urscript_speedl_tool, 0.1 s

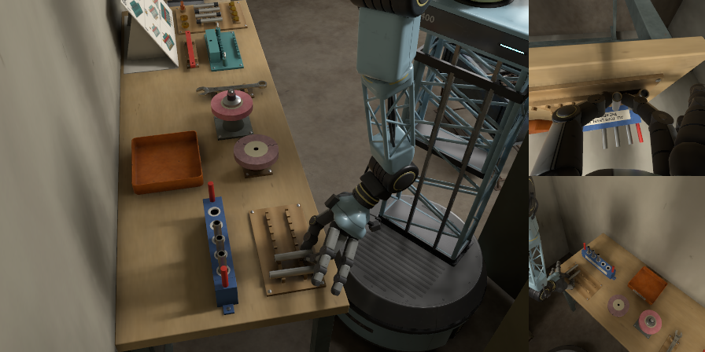R 101 999 746, -63 74 -25, 18 -18 -97, 11, tips 0 -19 175, 30 120 161, 0 16 177, -30 120 161. Camera 1884, -1 71 71, 100 1 0

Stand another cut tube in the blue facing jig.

speedl(in_tool([-0.055, 0.019, -0.055, 0.01, 0.04, 0.00]), a=5)
rq_move(255)
set_thumb([0.000, 0.000, 0.000])
set_index([0.000, -0.031, 0.023])
set_middle([0.000, 0.000, 0.000])
set_ring([0.000, -0.031, 0.022])
